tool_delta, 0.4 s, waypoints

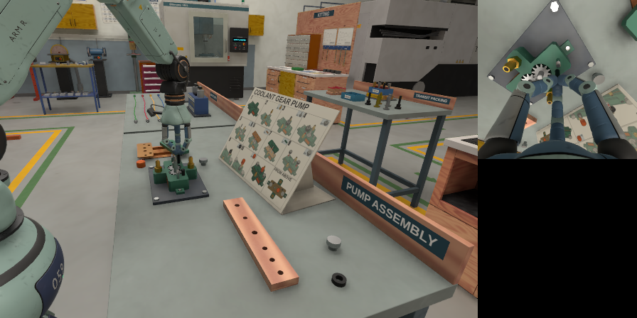R -189 318 836, 0 100 0, 76 0 65, 0, tips 0 -8 147, 7 4 147, -7 4 148. Base. Camera 409, 1 38 92, 100 -2 0

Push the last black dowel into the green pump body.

R500500506500500500501t500505498i494496497m506496497 B500500500
